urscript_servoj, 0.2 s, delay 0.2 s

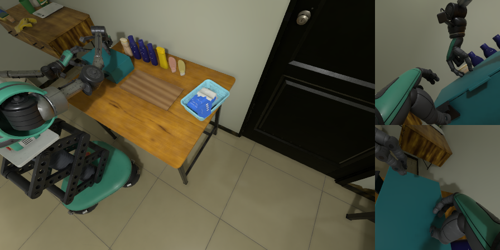R joints 79 -2 -51 48 57 -63 -19, 671 88 828, 2 2 -100, 58 81 3, 28, tips 14 27 124, 24 70 126, 6 69 125, -10 40 66, -21 39 60. L joints 27 64 -49 126 -46 -48 100, 549 193 836, 78 -7 -62, -62 7 -78, 80, tips 15 1 124, 24 -94 125, 7 -94 125, -10 -40 66, -21 -39 60. Torso joints 171. Base. Camera 47 -903 1528, 43 30 -86, 47 -88 -7
servoj([1.3864, -0.0277, -0.8942, 0.8374, 1.0026, -1.0999, -0.3286]) # right
rq_move(181) # right
set_thumb([0.014, 0.027, 0.124]) # right
set_index([0.024, 0.070, 0.126]) # right
set_middle([0.006, 0.069, 0.125]) # right
set_ring([-0.010, 0.040, 0.066]) # right
set_little([-0.021, 0.039, 0.060]) # right
servoj([0.4655, 1.1226, -0.8515, 2.2045, -0.8000, -0.8433, 1.7408]) # left
rq_move(43) # left
set_thumb([0.015, 0.001, 0.124]) # left
set_index([0.024, -0.094, 0.125]) # left
set_middle([0.007, -0.094, 0.125]) # left
set_ring([-0.010, -0.040, 0.066]) # left
set_little([-0.021, -0.039, 0.060]) # left
set_torso([0.171])
set_base([0.000, 0.000, 0.0000])

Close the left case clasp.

servoj([1.3710, -0.0275, -0.8954, 0.8273, 1.0027, -1.0803, -0.3403]) # right
rq_move(161) # right
set_thumb([0.017, 0.019, 0.125]) # right
set_middle([0.006, 0.070, 0.125]) # right
set_ring([-0.010, 0.040, 0.065]) # right
set_little([-0.021, 0.039, 0.059]) # right
servoj([0.4681, 1.1200, -0.8507, 2.1969, -0.7996, -0.8375, 1.7420]) # left
set_thumb([0.016, 0.000, 0.125]) # left
